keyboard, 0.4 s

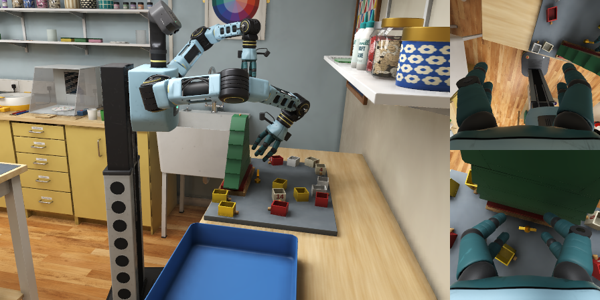R 140 402 1272, -57 82 -4, -7 0 100, 57, tips 18 -36 131, 19 36 131, -19 36 131, -19 -36 131. L 106 171 1611, 0 100 0, 5 0 -100, 112, tips 19 66 131, 19 -66 131, -19 -66 131, -19 66 131. Base. Camera 1417, 1 30 95, 100 -2 0

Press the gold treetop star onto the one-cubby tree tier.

R> a6 f30 w4 e4 j3
